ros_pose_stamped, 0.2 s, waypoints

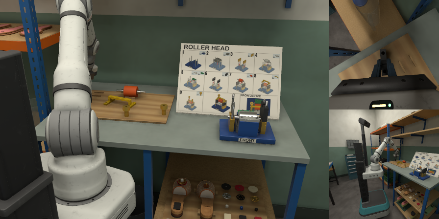R 576 409 56, 6 34 -94, 99 -16 0, 15. Base. Camera -446 -480 547, 83 38 -41, 42 -91 1
pose: {position: {x: 0.5762, y: 0.4092, z: 0.0564}, orientation: {x: -0.748, y: -0.640, z: -0.135, w: 0.114}}
gripper: {position: 0.0154}
base: {forward: 0.0000, left: 0.0000, turn_left: 0.000}

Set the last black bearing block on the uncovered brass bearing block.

pose: {position: {x: 0.5761, y: 0.4083, z: 0.0941}, orientation: {x: -0.748, y: -0.640, z: -0.136, w: 0.114}}
gripper: {position: 0.0000}
base: {forward: 0.0001, left: 0.0000, turn_left: 0.000}
